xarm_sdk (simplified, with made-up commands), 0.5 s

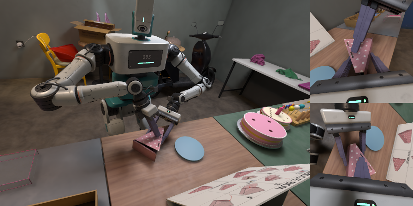R 442 -72 77, 34 37 -87, 93 2 37, 0. L 427 -70 31, 40 -77 -50, -89 -46 0, 72. Base. Camera 822 -403 581, -67 50 -55, 52 84 14
right.set_servo_cartesian([441.9, -71.8, 77.1, 157.0, -19.4, 99.5])
right.set_gripper_position(0)
left.set_servo_cartesian([426.8, -70.0, 31.4, 179.8, -59.9, -62.4])
left.set_gripper_position(476)
base.move(0.0, 0.0, 0.0)

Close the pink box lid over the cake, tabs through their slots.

right.set_servo_cartesian([440.8, -71.9, 71.5, 157.0, -19.4, 99.5])
left.set_servo_cartesian([426.8, -70.0, 31.2, 179.8, -59.9, -62.2])
left.set_gripper_position(447)
base.move(-0.1, 0.0, 0.0)
